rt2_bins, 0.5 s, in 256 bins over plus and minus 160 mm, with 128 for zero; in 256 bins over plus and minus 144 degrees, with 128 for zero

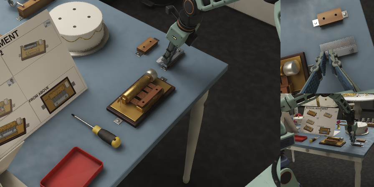R 681 -193 827, 32 6 -95, 20 -98 0, 10. Base. Camera -134 626 1859, 52 -44 -73, -64 -77 1

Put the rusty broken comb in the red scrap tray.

0 128 128 128 128 128 128 217 128 128 128
